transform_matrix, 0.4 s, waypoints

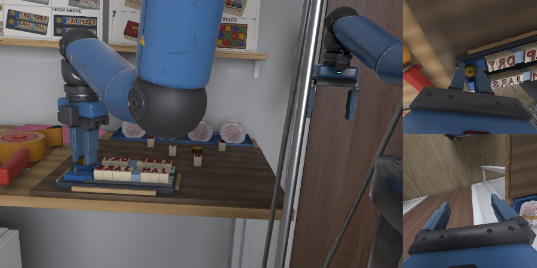R 571 -93 137, 0 0 -100, 0 100 0, 94. L 361 463 47, 1 0 -100, -42 -91 0, 25. Base. Camera -300 190 288, 97 4 -25, 6 -100 6
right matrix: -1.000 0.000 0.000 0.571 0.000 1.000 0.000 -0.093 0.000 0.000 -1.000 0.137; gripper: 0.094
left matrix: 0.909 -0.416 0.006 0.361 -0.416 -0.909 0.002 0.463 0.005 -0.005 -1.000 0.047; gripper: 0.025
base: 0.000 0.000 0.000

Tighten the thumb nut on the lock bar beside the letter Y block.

left matrix: 0.208 -0.978 0.007 0.361 -0.978 -0.208 -0.002 0.464 0.004 -0.006 -1.000 0.047; gripper: 0.013
